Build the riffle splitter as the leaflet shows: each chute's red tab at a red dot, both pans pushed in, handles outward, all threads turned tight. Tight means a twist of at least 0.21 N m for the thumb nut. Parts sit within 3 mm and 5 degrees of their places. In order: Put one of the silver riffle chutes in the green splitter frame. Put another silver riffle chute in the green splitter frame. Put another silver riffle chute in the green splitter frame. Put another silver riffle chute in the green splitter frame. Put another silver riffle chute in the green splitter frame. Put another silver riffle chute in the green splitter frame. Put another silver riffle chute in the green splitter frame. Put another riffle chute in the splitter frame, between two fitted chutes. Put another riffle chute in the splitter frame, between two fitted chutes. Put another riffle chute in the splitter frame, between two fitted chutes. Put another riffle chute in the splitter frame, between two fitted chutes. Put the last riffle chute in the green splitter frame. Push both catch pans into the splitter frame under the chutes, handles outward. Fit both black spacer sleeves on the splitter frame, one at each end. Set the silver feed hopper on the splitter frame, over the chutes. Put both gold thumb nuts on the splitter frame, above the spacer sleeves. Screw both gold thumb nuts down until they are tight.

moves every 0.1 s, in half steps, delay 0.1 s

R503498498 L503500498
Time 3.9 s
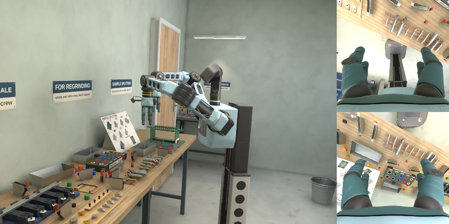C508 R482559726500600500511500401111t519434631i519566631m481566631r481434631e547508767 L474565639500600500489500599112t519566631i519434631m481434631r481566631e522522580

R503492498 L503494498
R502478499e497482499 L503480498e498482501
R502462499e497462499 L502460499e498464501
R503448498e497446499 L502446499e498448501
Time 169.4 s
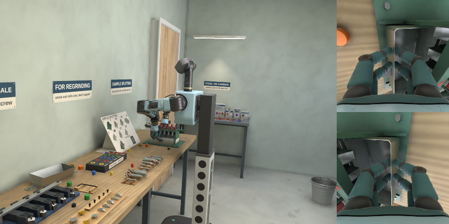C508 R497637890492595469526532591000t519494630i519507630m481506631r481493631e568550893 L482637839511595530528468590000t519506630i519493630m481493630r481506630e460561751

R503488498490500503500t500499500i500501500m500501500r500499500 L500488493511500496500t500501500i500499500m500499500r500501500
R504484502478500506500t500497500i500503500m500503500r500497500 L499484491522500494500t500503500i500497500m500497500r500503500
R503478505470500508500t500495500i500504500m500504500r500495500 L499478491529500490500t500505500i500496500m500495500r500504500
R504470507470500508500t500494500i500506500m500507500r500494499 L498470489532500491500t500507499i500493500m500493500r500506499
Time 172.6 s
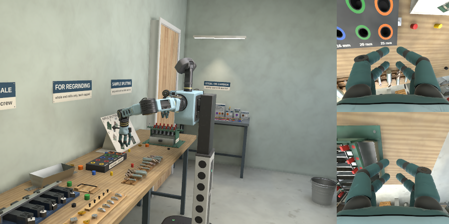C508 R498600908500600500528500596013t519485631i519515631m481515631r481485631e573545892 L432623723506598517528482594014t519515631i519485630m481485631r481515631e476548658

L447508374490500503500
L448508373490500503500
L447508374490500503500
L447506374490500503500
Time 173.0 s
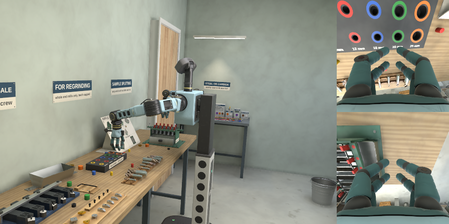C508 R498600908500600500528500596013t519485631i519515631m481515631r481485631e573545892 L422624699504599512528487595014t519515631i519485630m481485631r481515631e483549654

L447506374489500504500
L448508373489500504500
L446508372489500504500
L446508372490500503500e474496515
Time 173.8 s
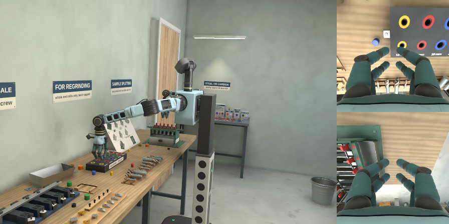C508 R498600908500600500528500596013t519485631i519515631m481515631r481485631e573545892 L404627660502600504529496596014t519515631i519485630m481485631r481515631e478549657

L481500451
hold
hold
L501500497
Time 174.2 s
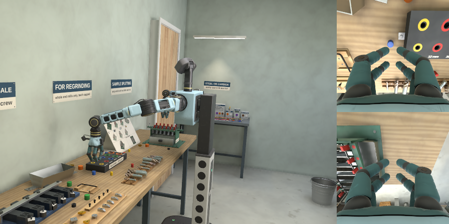C508 R498600908500600500528500596013t519485631i519515631m481515631r481485631e573545892 L401627652501600501529499596014t519515631i519485630m481485631r481515631e473549660

L502500499
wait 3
R504500502 L503498501
hold
L502500503
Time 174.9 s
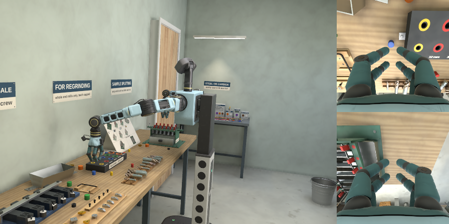C508 R498600908500600500528500596013t519485631i519515631m481515631r481485631e573545892 L401627651500600500529500596014t519515631i519485630m481485631r481515631e473549660

hold
hold
L502498499
hold
B499502500
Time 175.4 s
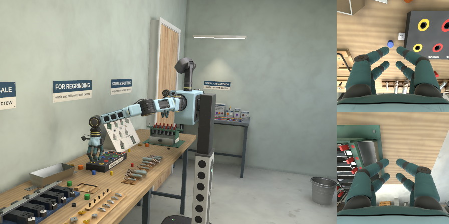C508 R498601909500600500528500596013t519485631i519515631m481515631r481485631e573545892 L401627652500600500529500596014t519515631i519485630m481485631r481515631e473549660

B497508500
B493517500
B490527500
B486536500
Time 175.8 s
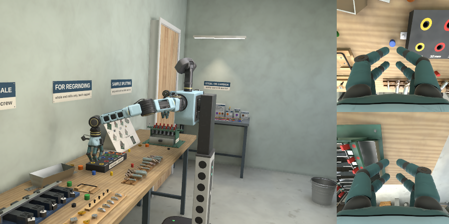C508 R498601906500600500528500596013t519485631i519515631m481515631r481485631e573545888 L401626649500600499529501596014t519515631i519485630m481485631r481515631e474549656

L502504492 B483543500
B481550500
B479555500
B477559500
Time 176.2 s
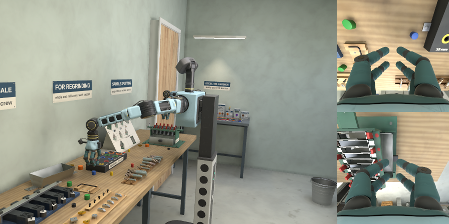C508 R500600886500600500528500596013t519485631i519515631m481515631r481485631e575545869 L402627629500600500528500596014t519515631i519485630m481485631r481515631e475549637

B476562500
B476564500
B475565500
B475564500
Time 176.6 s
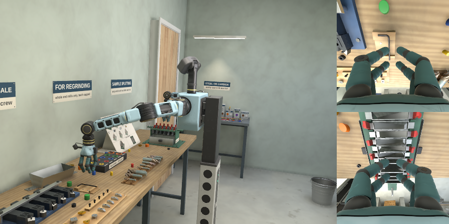C508 R502601858500600500528500596013t519485631i519515631m481515631r481485631e576545841 L404627601500600500529500596014t519515631i519485630m481485631r481515631e477549609

B476561500
B478557500
B481552500
B483545500
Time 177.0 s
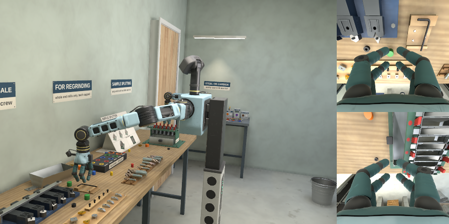C508 R504600829500600501528499596013t519485631i519515631m481515631r481485631e578545812 L406627572500600500529500596014t519515631i519485630m481485631r481515631e479549581

B485538500
B488530500
R505502504 B492522500
B495512500
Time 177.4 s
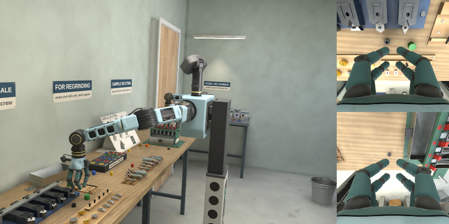C508 R505600809500600501528499596013t519485631i519515631m481515631r481485631e579545792 L407627552500600500529500596014t519515631i519485630m481485631r481515631e480549560

hold
hold
hold
hold
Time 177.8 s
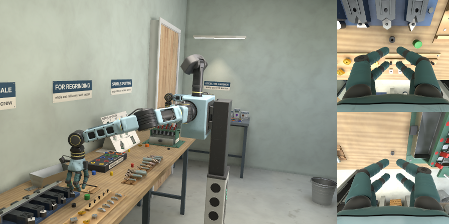C508 R505601808500600500528500596013t519485631i519515631m481515631r481485631e580545791 L407627551500600500529500596014t519515631i519485630m481485631r481515631e480549559

hold
R501514495t500496500i500504500m500504500r500496500 L501512495t499504500i500495500m500496500r500505500
R502538496t500490500i500510500m500509500r500490500 L502526496t499509500i500490500m500491500r500510500
R502572499t500491500 L502550496i500491501
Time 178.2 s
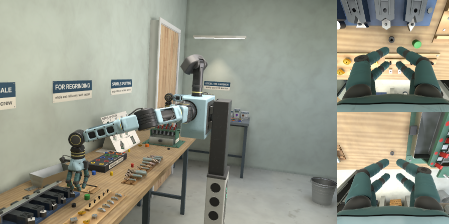C508 R505601808500600500528500596015t519484631i519516631m481516631r481485631e580545791 L407627551500600500529500596016t519516631i519484630m481484631r481516631e480549560

R502596499m500506500 L501566495
R501612497 L501566495
R502616496 L501552495
R502618496 L502530496
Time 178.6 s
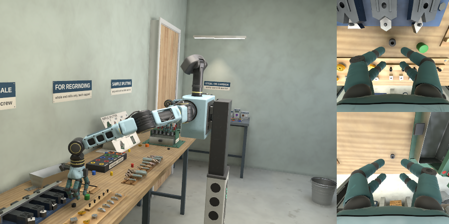C508 R505616807501600500528500596033t519475631i519524631m481524631r481476631e578546791 L407637550501600500529500596032t518524631i519476631m481476631r481524631e477553562

R504614495
R502596496
R503572498
R502540499
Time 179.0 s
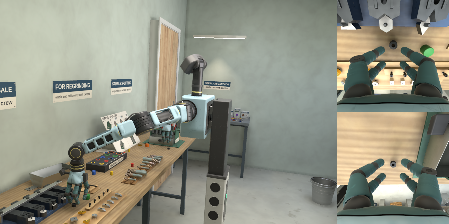C508 R505637807501600500528500596033t519475631i519525631m481524631r481475631e573550793 L407641550500600500529500596032t518524631i519476631m481476631r481525631e476555564

R502518499
hold
hold
hold
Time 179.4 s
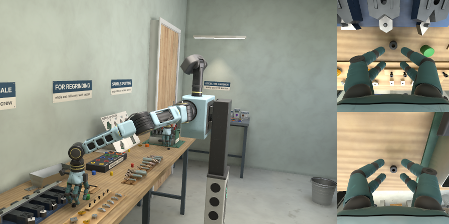C508 R505641807500600500528500596033t519475631i519525631m481524631r481475631e572551793 L407641550500600500529500596032t518524631i519476631m481476631r481525631e476555564

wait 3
R500498500
hold
hold
R501522502 L502520499
R502544503 L502540499501500502500
R502542503 L502538499
L501522502
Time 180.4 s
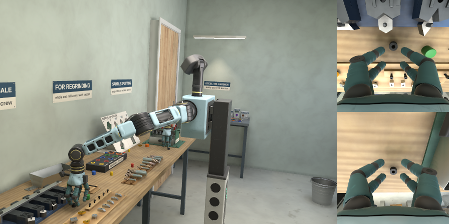C508 R505645807500600500528500596033t519475631i519525631m481524631r481475631e570553793 L407645550500600500529500596032t518524631i519476631m481476631r481525631e474558566

hold
hold
hold
R502500499
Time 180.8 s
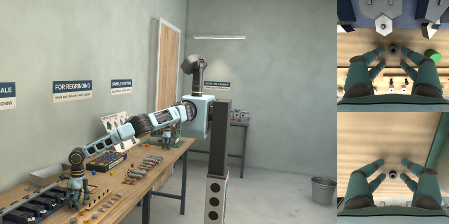C508 R505647807500600500528500596033t519475631i519525631m481524631r481475631e570553793 L407647550500600500529500596032t518524631i519476631m481476631r481525631e474558566

hold
hold
R502500499
R502500499
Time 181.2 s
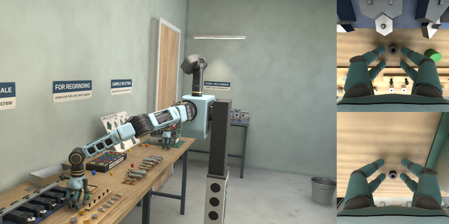C508 R505647807500600500528500596033t519475631i519525631m481524631r481475631e569553793 L407647550500600500529500596032t518524631i519476631m481476631r481525631e474558566

L500498500
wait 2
L503498501
hold
R502500499t500510500i500489500m500495500r500510500 Lt500490500i500506500m500510500r500490500
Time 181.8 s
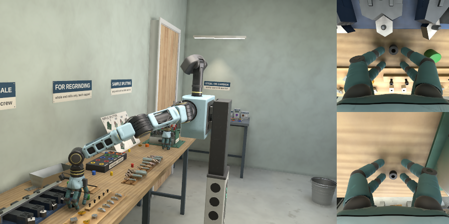C508 R505647807500600500528500596033t519475631i519525631m481524631r481475631e569553793 L407647550500600500529500596032t518524631i519476631m481476631r481525631e474558566

R503502501 L503500501
Rt500505500i500496500m500495500r500505500 Lt500495500m500504500r500495500
Rt500503500i500496500m500495500r500504500 Lt500497500i500506500m500504500r500496500
Rm500495500 Li500503499m500502500r500498499
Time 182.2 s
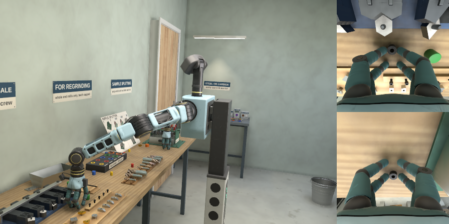C508 R505647807500600500528500596017t519483631i519517631m481520631r481483631e569553793 L407647550500600500529500596019t518516631i519481631m481483631r481517631e474558566

Ri500499500m500498500 L502500499t500495498i500507497m500507498r500493497
Rt500504499i500495498m500494498r500507498 Lt500492497i500511496m500510496r500489496
Rt500507497i500490496m500489495r500512495 Lt500492497i500513496m500510496r500489496
Rt499500500i500500501m500497500r500501500 Lt500492497i500513495m500508497r500492497
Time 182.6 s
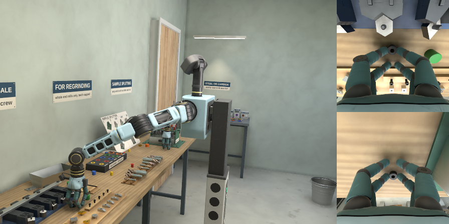C508 R505647807500600500528500596007t519488630i519512629m481517631r481485631e569553793 L407647550500600500529500596015t518514630i519483631m481492628r481507628e474558566

Rt500497501i500503502m500497500r500501500
R502498499m500496500r500501500 L503496501
R502494499 L503492501
R502480499m500495499 L503480501
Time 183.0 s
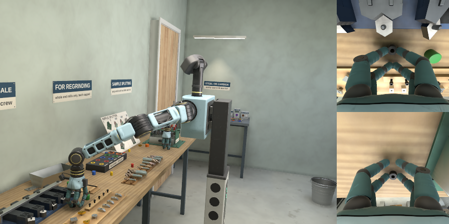C508 R505647807500600500528500596011t519486631i519514631m481516632r481484632e569553793 L407647550500600500529500596014t518514630i519484631m481493628r481506627e474558566

R500462500r500503499 L503462501
R498436497m500495499 L505434504
R492408491r500504499 L509406511
R476398475 L524400532
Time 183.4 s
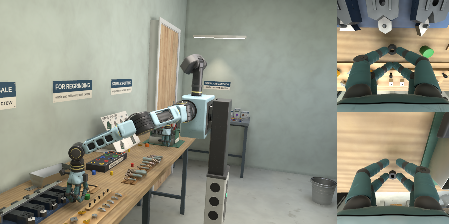C508 R504640807500600500528500596012t519485631i519514631m481515632r481483632e571551793 L407640550500600500529500596014t518514630i519484631m481493628r481506627e476555563

R449412453r500505499 L543420565
R425434432m500495498 L559446593
R411450420r500506498 L566464608
R405458417e419518508 L567472614
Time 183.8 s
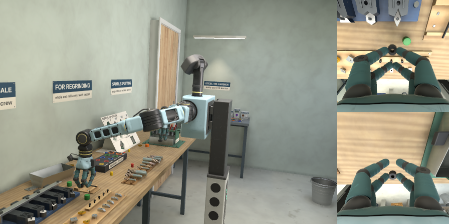C508 R495625799500600501528499596012t519485631i519514631m481515632r481484632e570550793 L414627561499600500529500596014t518514630i519484631m481493628r481506627e486549555

R405462414m500495498r500507498 L571476616
R406462416m500494498r500507498 L572478615
R408462415 L574478614
R405462414r500507497 L574478614
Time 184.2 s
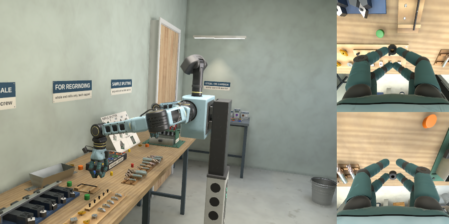C508 R478619784501600500528499596012t519485631i519514631m481515632r481484632e556553794 L425623581499600500529501596014t518514630i519484631m481493628r481506627e494549551

R405464414 L572478615
R423470429m500493498 L560482595
R455480455r500507497 L539490558
Rm500493497r500508497 L520496526
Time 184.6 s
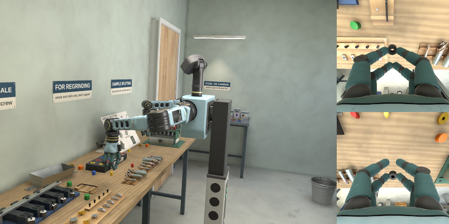C508 R463613771501600500528499596012t519485631i519514631m481516632r481485631e538556791 L436619599499600500529501596014t518514630i519484631m481493628r481506627e495549550

hold
Rm500492497
hold
Rr500508498
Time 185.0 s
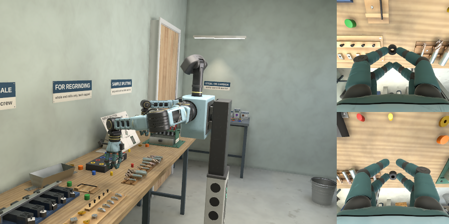C508 R462612769500600500528500596012t519485631i519514631m481516631r481485631e536556790 L438619600500600500529500596014t518514630i519484631m481493628r481506627e494549551

hold
R501500502m500491497r500509498
hold
Rr500509497
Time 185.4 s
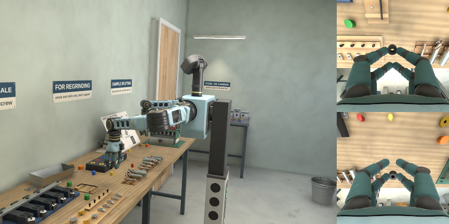C508 R462613769500600500528500596012t519485631i519514631m481516631r481485632e536556790 L437619600500600500529500596014t518514630i519484631m481493628r481506627e494549551

hold
R503498501m500490497
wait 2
R472488472r500510496 L525492539
R439476443m500490496 L547484577
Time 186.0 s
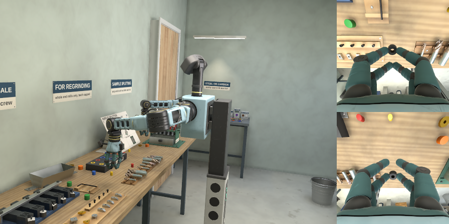C508 R462612770500600500528500596012t519485631i519514631m481515631r481485632e535556790 L438619601500600500528500596014t518514630i519484631m481493628r481506627e494549551

R414466421m500489496 L565480606
R405464414 L568478611
R404462412 L571478613
R407462413r500510496 L573476612
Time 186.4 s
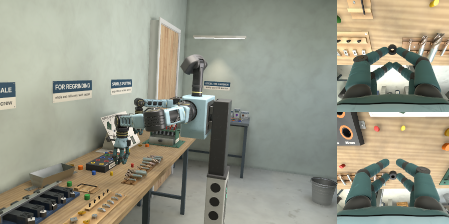C508 R447607757501600500528500596012t519485631i519514631m481515631r481485631e517555780 L447616618499600500529500596014t518514630i519484631m481493628r481506627e487548555

R407460413 L574476614
R411462416 L572476615
R423468429m500488496 L572478615
R443476446 L572478615
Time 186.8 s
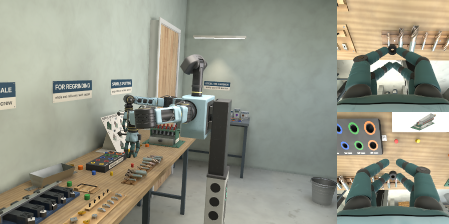C508 R431601742501600500528500596012t519485631i519514631m481515631r481485631e502552764 L459612637499600500529501596014t518514630i519484631m481493628r481506627e474547565

R468486470m500488495 L573478617e419474608
Rr500511495 L573476617e426470618
R499496498 L573476617e435470631
L573476617
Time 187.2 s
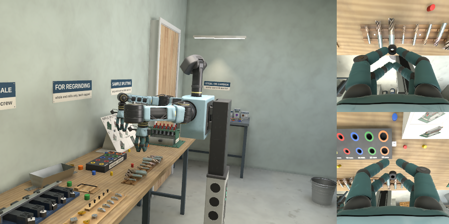C508 R425599737501600500528499596012t519485631i519514631m481515631r481485631e498550759 L470609654499600500529500596014t518514630i519484631m481493628r481506627e464544579

R503500501 L573478617
Rr500512496 L571476616
L571476616
L572476615
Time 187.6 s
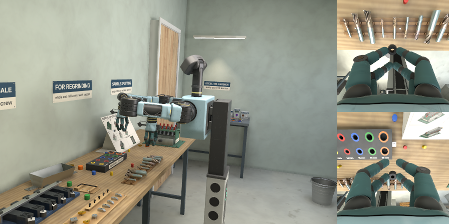C508 R425599737500600500528500596012t519485631i519514631m481515631r481485631e498550759 L481605674499600499529501596014t518514630i519484631m481493628r481506627e456541603

Rr500513496 L573478617
Rm500488496 L573478617
Rr500513495 L572478615
L570478612
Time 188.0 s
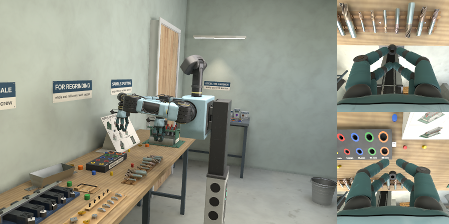C508 R425599737500600500528500596012t519485631i519514631m481515631r481485631e498550759 L493602694500600499529501596014t518514630i519484631m481493628r481506627e457540628

Rr500513495 L560480595
Rr500513495 L547484572
Rm500487495 L529490541
Rr500514495
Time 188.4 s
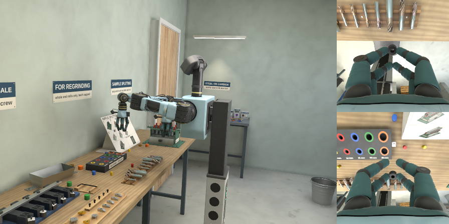C508 R425599737500600500528500596012t519485631i519514631m481515631r481485631e498550759 L504598711500600499529501596014t518514630i519484631m481493628r481506627e464539646

L505498504
hold
hold
hold
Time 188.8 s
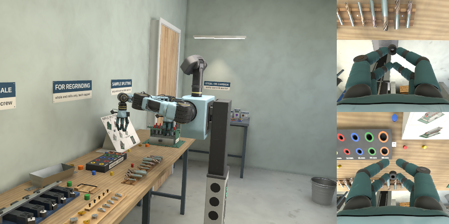C508 R425599737500600500528500596012t519485631i519514631m481515631r481485631e498551759 L505598713500600500529500596014t518514630i519484631m481493628r481506627e465539648

hold
Rm500486494
R502496496 L501498495
R501496495
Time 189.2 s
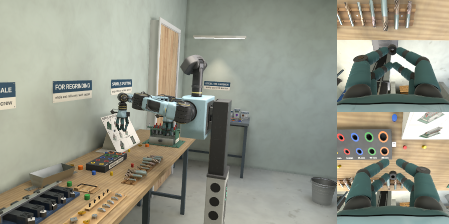C508 R425599737500600500528500596012t519485631i519514631m481515631r481485631e498550759 L505598713500600500529500596014t518514630i519484631m481493628r481506627e465539648

hold
R502498496r500515494
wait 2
Rm500486494
B500498500
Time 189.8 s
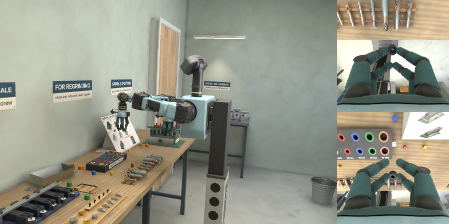C508 R425598737500600500528500596012t519485631i519514631m481515631r481485631e498550759 L505598713500600500529500596014t518514630i519484631m481493628r481506627e465539648

B500496500
L502500499 B500495500
B501494500
B501493500
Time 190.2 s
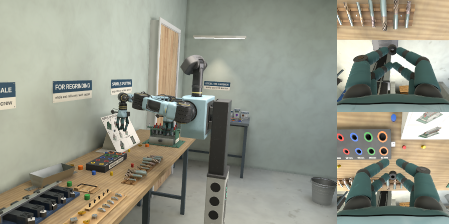C508 R426598738500600500528500596012t519485631i519514631m481515631r481485631e499550760 L506598715500600500529500596014t518514630i519484631m481493628r481506627e465539649

Rr500516493 B500491500
B500490500
Rm500485494 B501490500
B501490500
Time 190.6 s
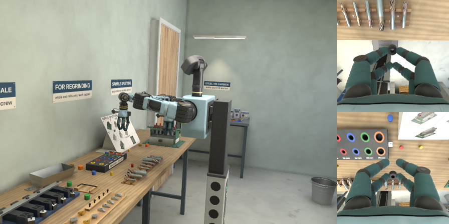C508 R426598742500600500528500596012t519485631i519514631m481515631r481485631e500550763 L506598718500600500529500596014t518514630i519484631m481493628r481506627e466539653

B500490500
B500490500
B500491500
B501491500
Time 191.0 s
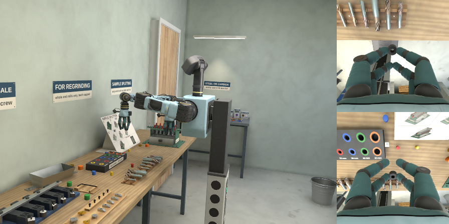C508 R428598747500600500528500596012t519485631i519514631m481515631r481485631e501550769 L508598723500600500529500596014t518514630i519484631m481493628r481506627e468539658

B501492500
B500494500
Rm500484494 B500495500
hold
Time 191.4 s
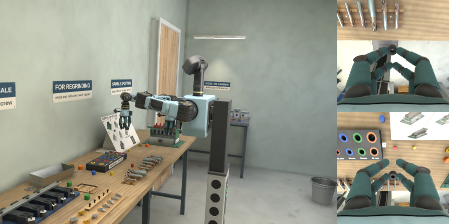C508 R428599750500600500528500596012t519485631i519514631m481515631r481485631e501550771 L508598726500600500529500596014t518514630i519484631m481493628r481506627e468539660

B500498500
Rm500484493r500516493
B500498500
B500497500
